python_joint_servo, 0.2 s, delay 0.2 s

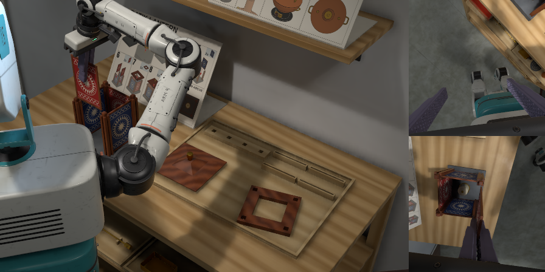R joints 117 36 -98 79 -71 87 7, 562 -176 1108, 20 16 -97, -60 80 0, 3. L joints 150 32 -100 106 -35 99 -107, 284 112 1211, 0 0 -100, 0 -100 0, 128. Torso joints 347. Base. Camera -885 -145 1991, 76 -21 -61, -25 -97 1
right.servo_j([2.042, 0.623, -1.710, 1.378, -1.246, 1.519, 0.115])
right.gripper.move(0.003)
left.servo_j([2.621, 0.563, -1.747, 1.845, -0.615, 1.727, -1.863])
left.gripper.move(0.128)
torso.move(0.347)
base.move(0.000, 0.000, 0.000)

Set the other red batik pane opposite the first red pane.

right.servo_j([2.026, 0.636, -1.717, 1.406, -1.266, 1.491, 0.123])
right.gripper.move(0.000)
